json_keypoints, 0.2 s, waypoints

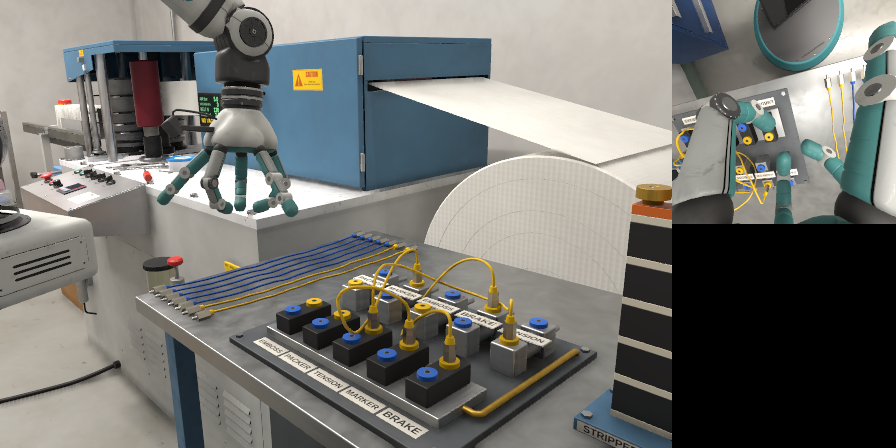R 333 -210 995, -17 -2 -98, 98 5 -17, 41, tips 0 -29 132, 113 -37 129, 17 23 132, -17 22 132, -113 -37 129. Base. Camera -288 -756 1189, 82 50 -26, 51 -86 -3
{"arm": {"points": [353.4, -207.5, 1112.8, 302.8, -211.5, 999.9, 362.8, -208.2, 989.4], "thumb": [0.0, -28.9, 132.3], "index": [112.9, -36.8, 128.8], "middle": [16.6, 23.2, 132.5], "ring": [-16.9, 22.4, 132.1], "little": [-112.6, -36.8, 129.4]}, "base": [0.0, 0.0, 0.000]}

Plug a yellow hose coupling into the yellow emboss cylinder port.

{"arm": {"points": [362.5, -154.3, 1100.8, 307.8, -148.5, 989.9, 367.1, -154.7, 977.1], "thumb": [0.0, -29.8, 132.8], "index": [112.8, -36.9, 128.9], "middle": [16.9, 23.1, 132.0], "ring": [-16.5, 22.3, 132.1], "little": [-112.9, -37.0, 129.0]}, "base": [0.1, 0.0, 0.000]}
